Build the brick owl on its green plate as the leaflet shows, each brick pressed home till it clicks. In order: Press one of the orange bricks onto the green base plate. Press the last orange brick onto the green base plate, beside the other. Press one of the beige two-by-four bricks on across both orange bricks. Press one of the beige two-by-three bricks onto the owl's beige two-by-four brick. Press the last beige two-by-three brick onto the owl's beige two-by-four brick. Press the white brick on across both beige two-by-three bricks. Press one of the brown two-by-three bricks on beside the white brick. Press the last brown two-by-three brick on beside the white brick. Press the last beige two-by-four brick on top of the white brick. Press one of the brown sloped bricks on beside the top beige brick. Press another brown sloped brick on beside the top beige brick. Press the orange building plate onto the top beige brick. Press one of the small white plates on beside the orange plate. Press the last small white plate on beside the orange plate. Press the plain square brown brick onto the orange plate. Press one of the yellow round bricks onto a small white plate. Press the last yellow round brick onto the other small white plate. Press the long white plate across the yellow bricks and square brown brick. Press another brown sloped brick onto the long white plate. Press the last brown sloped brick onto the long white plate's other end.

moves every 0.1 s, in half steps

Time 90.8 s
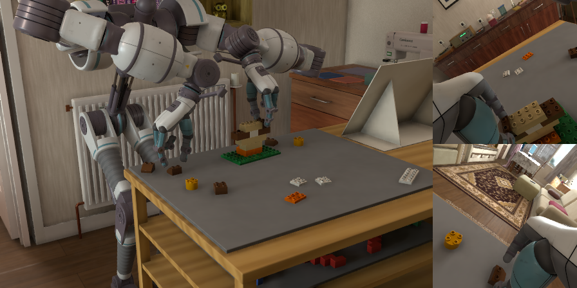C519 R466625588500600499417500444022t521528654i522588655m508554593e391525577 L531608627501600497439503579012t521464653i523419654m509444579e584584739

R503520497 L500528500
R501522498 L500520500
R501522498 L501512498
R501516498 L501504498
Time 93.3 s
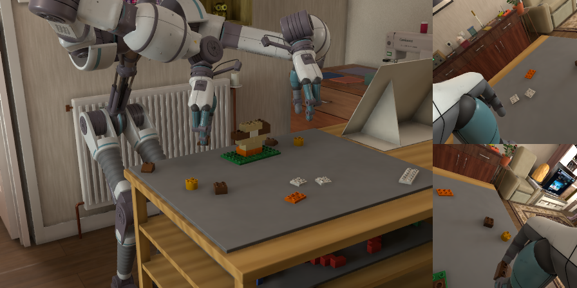C519 R490613601500600499485499401012t521535653i523581654m509554581e400514581 L561596603500600501475499597031t521477653i522407655m509446592e585576735

R559470536501430498500e492478506 L585520433497528500500e494504471
R562468535501430498500m500502498e488480505 L570522444497520500500
R562468535500430497500e485486502 L547524464498512499500
R561472537500432497500e486492501 L526522480
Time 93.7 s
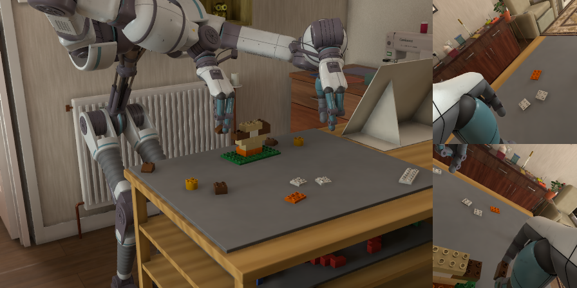C519 R503607608500600499535499406013t521535653i523581654m509556579e399509582 L574600593499600501489499599031t521477653i522407655m509446593e584576728

R559478536500444497500e499494502 L509516492
R556488533503458497500e513498503 L503508497498500499500
R540506521503478497500e517510499
R518522507501492498500e511520494
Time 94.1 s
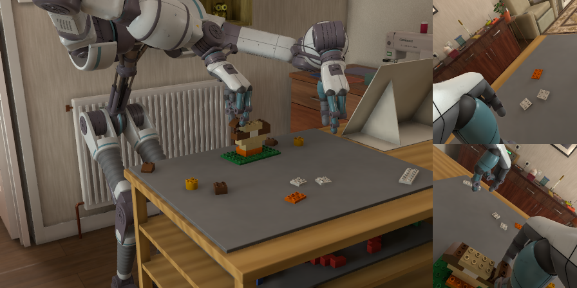C519 R512606614500600499557499418013t521535653i523581654m509556579e402509583 L575602592500600500489500599031t521477653i522407655m509446593e583577728

R503522500e505518494
Re500506497
R500502500 L499500502
hold
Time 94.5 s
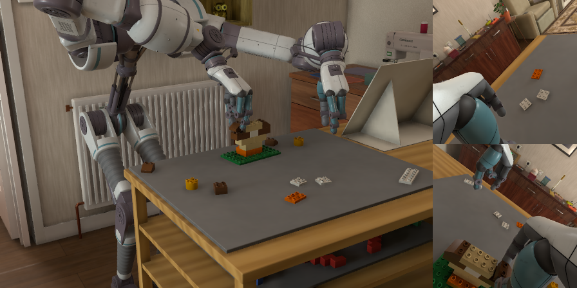C519 R512608614501600500557499418013t521535653i523581654m509556579e403511582 L574602592500600500489500599031t521477653i522407655m509446593e583577728

R500500500501500498500
hold
hold
Rt505524493i504477493
